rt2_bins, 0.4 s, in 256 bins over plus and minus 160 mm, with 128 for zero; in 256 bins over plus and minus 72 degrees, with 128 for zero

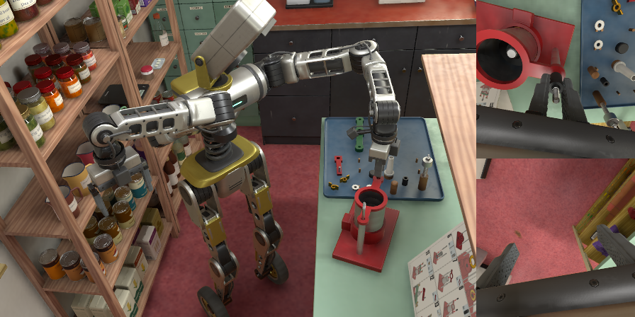R 282 -436 1271, 0 0 -100, 0 100 0, 110. L 507 227 1086, 0 1 -100, -44 90 1, 17. Base. Camera 1108 -613 2031, -65 39 -65, 60 79 -11

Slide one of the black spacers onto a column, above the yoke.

0 128 128 128 128 128 128 0 128 128 120 128 128 128 229 128 128 128
